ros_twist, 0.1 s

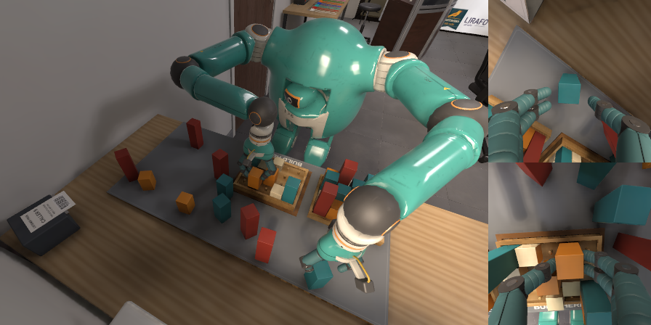R 467 -30 854, 0 -1 -100, 5 -100 1, 33, tips 0 -25 145, 12 25 146, -12 25 146. L 655 234 888, 0 0 -100, 62 -79 0, 54, tips 0 36 145, 12 -35 147, -12 -35 147. Base. Camera 900 151 1406, -61 -31 -73, -48 88 2

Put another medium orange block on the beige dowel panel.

right_twist: {linear: {x: -0.003, y: 0.006, z: -0.038}, angular: {x: 0.00, y: 0.00, z: 0.00}}
right_gripper: {position: 0.018}
right_thumb: {thumb_x: 0.000, thumb_y: 0.000, thumb_z: 0.000}
right_index: {index_x: 0.000, index_y: 0.000, index_z: 0.000}
right_middle: {middle_x: 0.000, middle_y: 0.000, middle_z: 0.000}
left_twist: {linear: {x: 0.000, y: 0.000, z: 0.000}, angular: {x: 0.00, y: 0.00, z: 0.00}}
left_gripper: {position: 0.055}
left_thumb: {thumb_x: 0.000, thumb_y: 0.000, thumb_z: 0.000}
left_index: {index_x: 0.000, index_y: 0.000, index_z: 0.000}
left_middle: {middle_x: 0.000, middle_y: 0.000, middle_z: 0.000}
cmd_vel: {linear: {x: 0.000, y: 0.000}, angular: {z: 0.00}}
